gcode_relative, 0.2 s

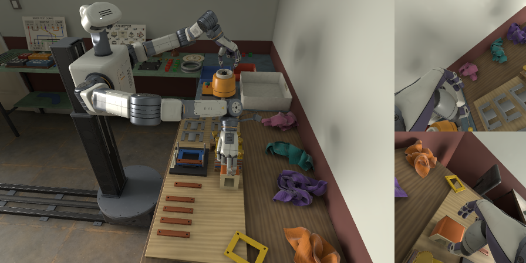R 641 -356 128, 0 0 -100, -1 -100 0, 68, tips 15 5 124, 24 88 125, 7 88 126, -10 40 66, -22 40 59. L 617 100 346, 0 0 -100, -100 0 0, 42, tips 15 -18 124, 24 -75 125, 6 -75 125, -10 -40 66, -22 -39 60. Base. Camera 590 -1033 807, -9 79 -61, 99 10 -2

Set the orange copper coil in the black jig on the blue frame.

T1 G91 G1 X-0.1 Y0.3 Z-11.4 A0.0 B0.0 C0.3 S67.4
T2 G91 G1 X0.0 Y0.0 Z0.0 A0.0 B0.0 C0.0 S41.5
